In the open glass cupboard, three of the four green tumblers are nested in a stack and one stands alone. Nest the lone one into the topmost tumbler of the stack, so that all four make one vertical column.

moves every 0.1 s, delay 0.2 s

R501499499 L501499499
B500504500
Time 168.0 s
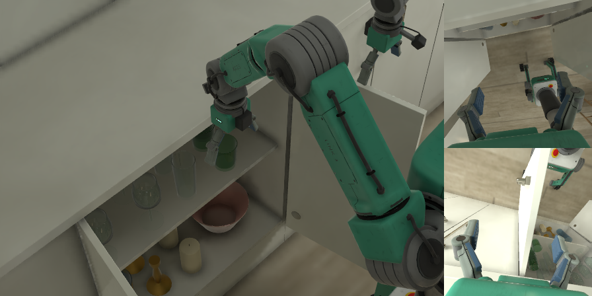C548 R590797574500600500431500427116e632674545 L501798515500600500569500573116e532685461

B499514500
R499498498 B499527500
L497499495 B498541500
B498552500
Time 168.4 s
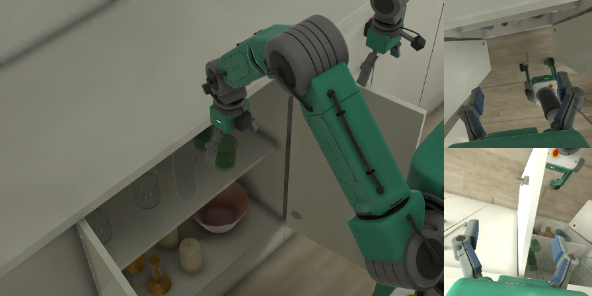C548 R589797572500600499431499427116e630674543 L500797514500600499569501573116e531686459

B497559499
B497562499
B497563500
B497560500
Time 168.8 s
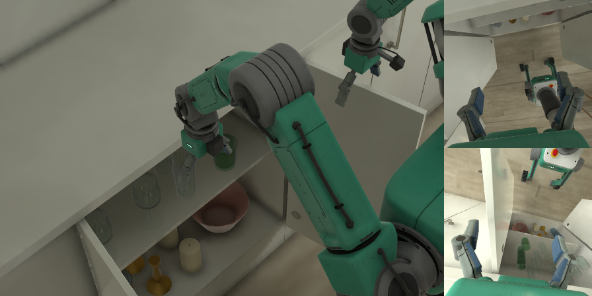C548 R572797554500600500431500427116e616674526 L483798495500600500569500573116e517685443

B497554500
B498546500
B499535500
B499522500
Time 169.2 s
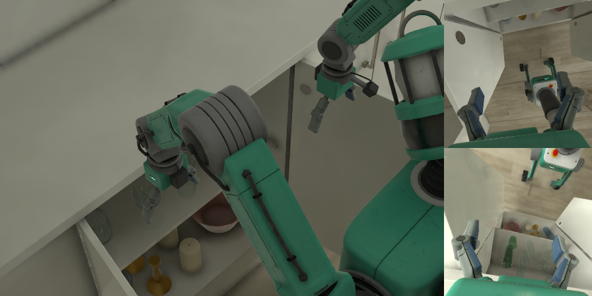C548 R556797535500600500431500427116e600674508 L467798476501600500569500573116e501686424

B499509500
hold
hold
hold
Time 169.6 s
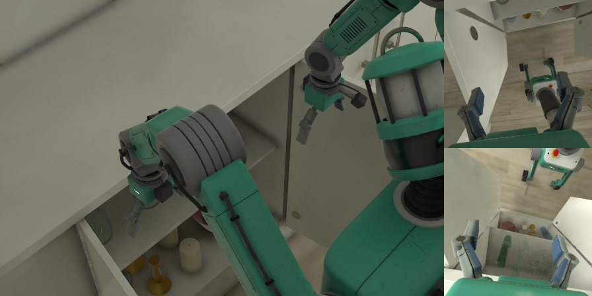C548 R551797529501600500431501427116e594674501 L462798470501600500569500573116e495686417

hold
hold
hold
hold
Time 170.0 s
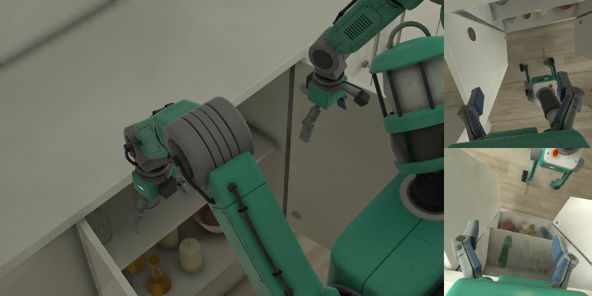C548 R552797530500600500431500427116e594674501 L463798471500600500569500573116e495686417

hold
hold
B500500500
R501502499e498505502 L501502499e498506501
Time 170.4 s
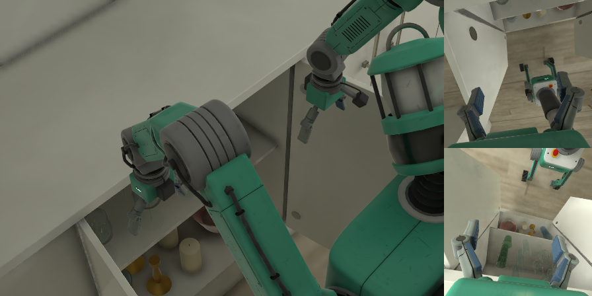C548 R552797529500600500431500427116e594674500 L462798471500600500569500573116e494686416

R500508499e498511502 L500508499e498512501
R500514499e498518501 L500514499e498518501
R500519500e498522502 L500519499e498522502
R501524499e496524503 L501524499e498525503
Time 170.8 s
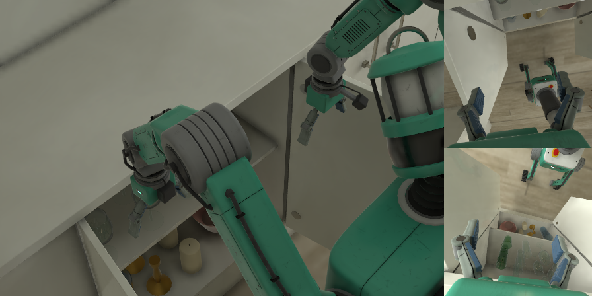C548 R551800529500600500431500427116e594676500 L462800471500600500569500573116e494687416

R501525499e495525504 L501525499e497526504
R501522499e497524502 L501523500e498525503
R501519499e499522501 L501520499e498523501
R501519499e499522501 L501519499e498523501
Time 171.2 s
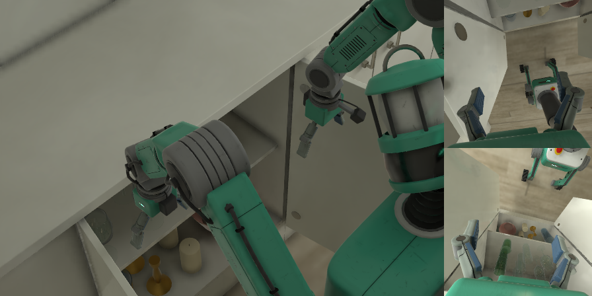C548 R552810529500600500431500427116e593685501 L462811471500600500569500573116e494697417

R500520499e498523502 L500519499e498523501
R500520500e498523502 L500520500e499524502
R501520500e498523502 L501520499e499524502
R501519499e499522502 L501520499e498523501
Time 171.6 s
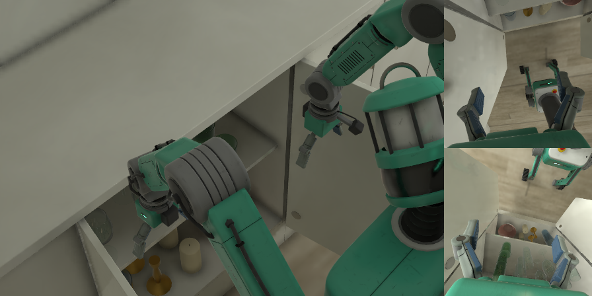C548 R551819529500600500431500427116e593695501 L462820471500600500569500573116e494706417

R501519499e499522502 L500519499e498523501
R500518499e499522501 L500518499e499523501
R500519499e499522501 L501518499e499523501
R500519499e498522501 L501519499e498523501
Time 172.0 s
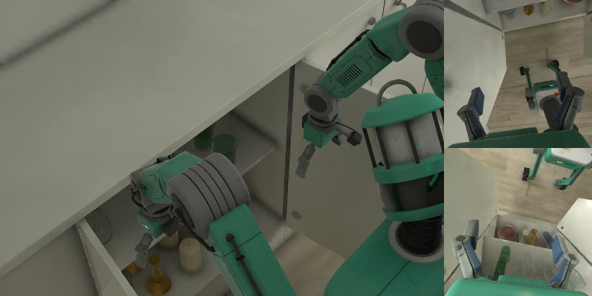C548 R552828529500600500431500427116e593703501 L462829471500600500569500573116e493715417

R501520499e498522501 L501520500e498523502
R501518500e499522501 L500518500e499523501
R501514500e502520499 L500514499e500521499
R500507499e502514499 L500508499e500515499
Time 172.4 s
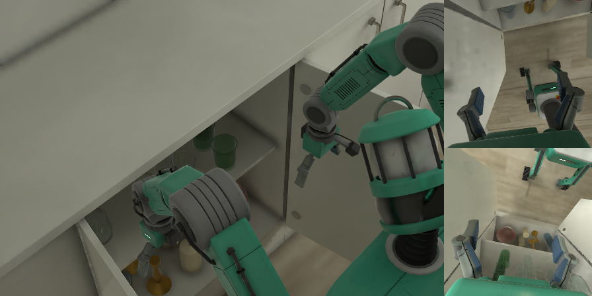C548 R552837529500600500431500427116e593712501 L463838471500600500569500573116e494724417

R500502499 L501502499
hold
hold
hold
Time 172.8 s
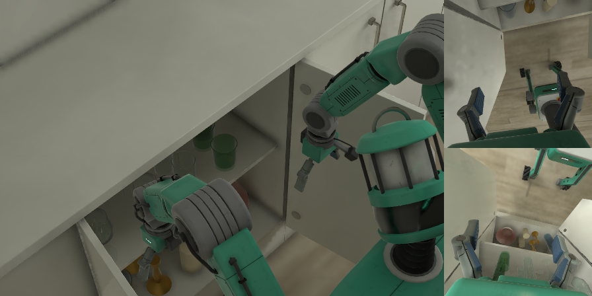C548 R551840529500600500431500427116e594718500 L462841471500600500569500573116e494729416

hold
hold
R498500500500501501500
R493503502501504503500
R486506504502507505500e493507508
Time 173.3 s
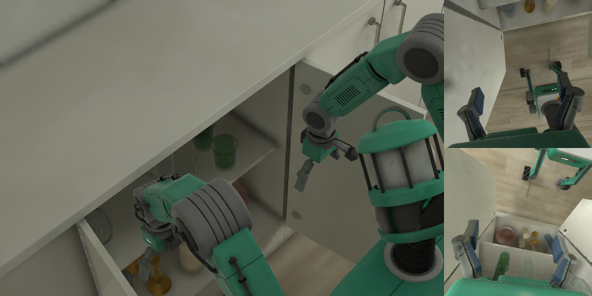C548 R551840529500600500431500427116e594718500 L463841471500600500569500573116e494729416

R479509506502511507500e491510512
R472512508502514510500e488513515
R466515510501518513500e486516517
R461517511501521516500e484519519
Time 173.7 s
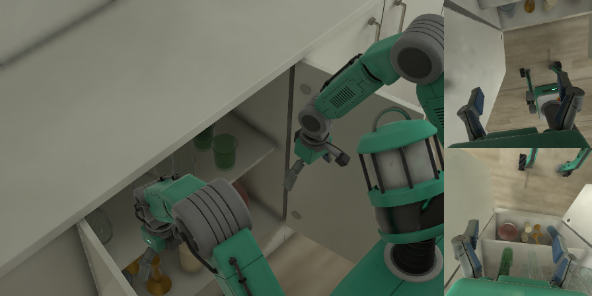C548 R544844532492600503423496437116e591720503 L463841471500600500569500573116e494729416

R456518513500525518500e483523522
R452518514498528521500
R450518516496530523500
R450518517494532526500
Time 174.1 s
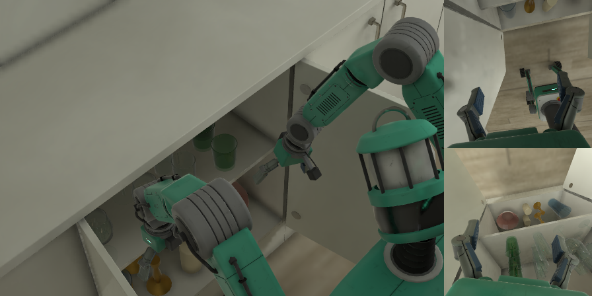C548 R527852537472595509409477465116e585727510 L463841471500600500569500573116e494729416

R451517518491534528500e483537527
R455516520488536530500e482540524
R457514520486536532500e483543523
R464513522485535533500e486546523
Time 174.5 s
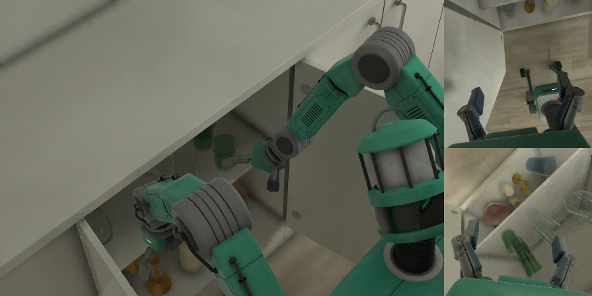C548 R506860545446581521419443512116e578740520 L463841471500600500569500573116e494729416

R471512523484534535500e488548522
R478511523482533536500e489550520
R486510524482532536500e491549517
R494510524483530536500e493549514
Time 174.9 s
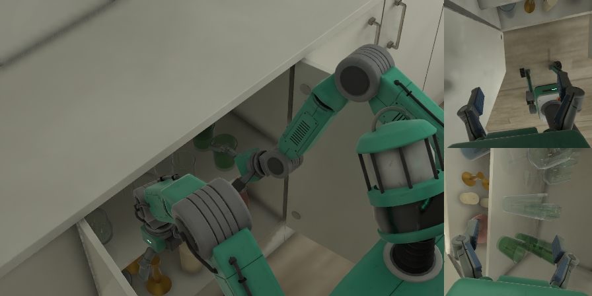C548 R492866555427556538471423557116e572758529 L462841471500600500569500573116e494729416

R502510522484527536500e496547512
R508509520486523535500e497545509
R513508519488521534500e498545507
R516508516489518531500e500542506
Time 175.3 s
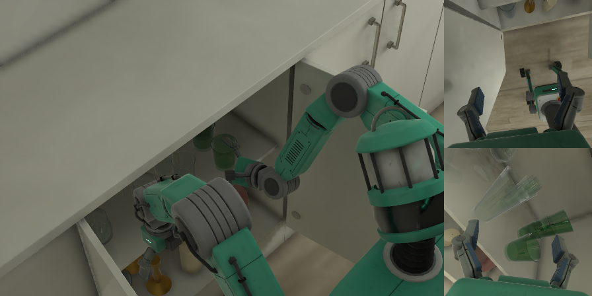C548 R490871565425529560536442573116e569777535 L462841471500600500569500573116e494729416

R519508512491516528500e501537504
R519506510494513525500e502532502
R518505507496511522500e501529500
R516503506497508518500e501524500
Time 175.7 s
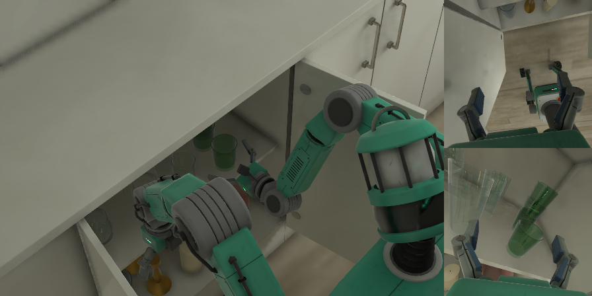C548 R497875571435508575572477565116e570793538 L463841471500600500569500573116e494729416

R514504503498506513500e502518500
R509500503499504509500e502511500
R505500501499502505500
hold
